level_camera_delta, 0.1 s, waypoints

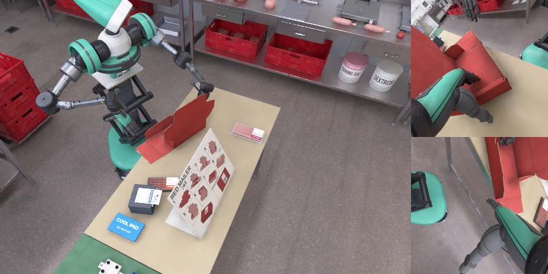R -473 1235 1116, -49 87 1, 87 49 -2, 96, tips 22 -31 114, 27 143 97, 4 153 102, -18 144 97, -39 125 83. L -57 1289 1238, 4 100 8, 71 -9 70, 93, tips 15 8 124, 21 -98 127, 4 -102 126, -12 -102 122, -28 -101 104. Base. Camera 2119, 1 77 64, 100 -1 0

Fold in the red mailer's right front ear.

R501500500500499498500t500500500i500500500m500500500r500500500l500500500 L500506500500500500502t500500501i500496498r500500500l500500500 B500499500
